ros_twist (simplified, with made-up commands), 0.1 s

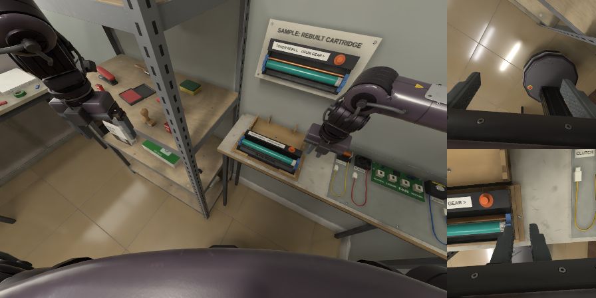R 467 -320 976, 18 -11 -98, -49 -87 0, 21. L 426 314 1113, 0 0 -100, 0 -100 0, 110. Base. Camera 129 0 1450, 59 0 -80, 1 -100 0

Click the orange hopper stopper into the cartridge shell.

finished: true
